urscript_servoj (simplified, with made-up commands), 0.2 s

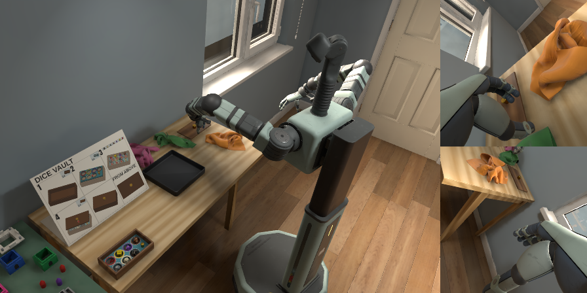R joints 156 68 -9 101 14 -26 -100, 438 -407 117, 0 2 -100, 73 68 2, 81, tips 13 -10 103, 18 89 104, 3 90 105, -11 90 102. L joints 107 19 31 70 1 -26 -72, 616 114 102, 0 1 -100, -51 86 0, 44, tips 12 -11 104, 20 -68 105, 5 -68 105, -8 -33 55. Torso joints 735. Base. Camera -523 1131 1194, 55 -57 -62, -67 -73 8
right: servoj([2.7171, 1.1811, -0.1590, 1.7670, 0.2374, -0.4501, -1.7513])
right: rq_move(0)
right: set_thumb([0.013, -0.010, 0.103])
right: set_index([0.018, 0.089, 0.104])
right: set_middle([0.003, 0.090, 0.105])
right: set_ring([-0.011, 0.090, 0.102])
left: servoj([1.8745, 0.3258, 0.5456, 1.2226, 0.0143, -0.4604, -1.2575])
left: rq_move(117)
left: set_thumb([0.012, -0.011, 0.104])
left: set_index([0.020, -0.068, 0.105])
left: set_middle([0.005, -0.068, 0.105])
left: set_ring([-0.008, -0.033, 0.055])
set_torso([0.735])
set_base([0.000, 0.000, 0.0000])

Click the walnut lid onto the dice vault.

right: servoj([2.7274, 1.1818, -0.1671, 1.7722, 0.2389, -0.4480, -1.7524])
left: servoj([1.8786, 0.3291, 0.5447, 1.2304, 0.0142, -0.4571, -1.2584])
set_base([0.043, -0.025, -0.0002])
